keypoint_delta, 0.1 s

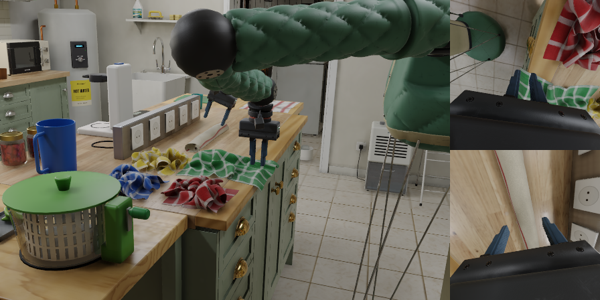R -34 394 1792, -32 94 10, -90 -34 28, 69. L 106 398 1245, 0 100 0, -95 0 32, 20. Base. Camera 1400, 1 28 96, 100 -2 0

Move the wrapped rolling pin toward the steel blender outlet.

R497518509497498501505501500 L499500500501501500501500500 B500500500
